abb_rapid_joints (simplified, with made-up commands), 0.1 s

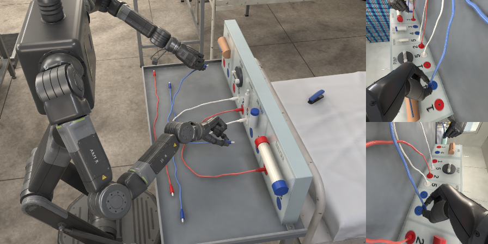R joints 16 38 -41 112 13 -40 -35, 487 -145 99, 76 -22 -60, 29 96 1, 1, tips 13 35 124, 16 57 126, 7 45 63, -10 43 56, -22 41 51. L joints 31 69 -63 107 7 -15 -4, 488 312 96, 75 26 -61, -33 94 0, 1, tips 14 -35 124, 17 -57 126, 7 -45 63, -11 -43 56, -22 -42 51. Torso joints 378. Base. Camera 221 -1033 1064, 9 72 -69, 99 -14 -1
T_ROB_R: MoveAbsJ [16.0,37.9,-41.2,112.4,12.5,-39.9,-34.8], v10, fine, tool0;
T_ROB_R: g_MoveTo 1.1;
T_ROB_R: Set_thumb [13.5,35.2,124.1];
T_ROB_R: Set_index [16.2,57.3,125.6];
T_ROB_R: Set_middle [6.6,45.4,63.1];
T_ROB_R: Set_ring [-9.7,43.3,56.1];
T_ROB_R: Set_little [-21.7,41.4,51.3];
T_ROB_L: MoveAbsJ [31.0,68.5,-62.7,106.8,6.7,-15.2,-3.7], v10, fine, tool0;
T_ROB_L: g_MoveTo 0.9;
T_ROB_L: Set_thumb [13.8,-35.3,124.3];
T_ROB_L: Set_index [16.8,-57.2,125.6];
T_ROB_L: Set_middle [6.6,-45.1,63.0];
T_ROB_L: Set_ring [-10.6,-43.2,55.6];
T_ROB_L: Set_little [-22.3,-41.8,50.9];
Set_torso [378.3];
Set_base [0.0,0.0,0.0];

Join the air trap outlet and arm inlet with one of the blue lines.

T_ROB_R: MoveAbsJ [23.7,37.0,-48.7,106.6,21.3,-35.2,-41.3], v400, fine, tool0;
T_ROB_R: g_MoveTo 0.0;
T_ROB_R: Set_thumb [15.5,48.9,119.9];
T_ROB_R: Set_index [18.4,43.5,120.7];
T_ROB_R: Set_ring [-9.8,43.5,56.6];
T_ROB_R: Set_little [-21.3,41.5,51.4];
T_ROB_L: MoveAbsJ [52.3,68.8,-87.1,99.0,18.8,-0.4,-13.2], v1000, fine, tool0;
T_ROB_L: g_MoveTo 0.3;
T_ROB_L: Set_thumb [16.8,-48.3,120.3];
T_ROB_L: Set_index [17.8,-45.2,121.6];
T_ROB_L: Set_middle [6.7,-45.2,63.7];
T_ROB_L: Set_ring [-10.8,-43.5,55.3];
T_ROB_L: Set_little [-22.0,-41.7,50.9];
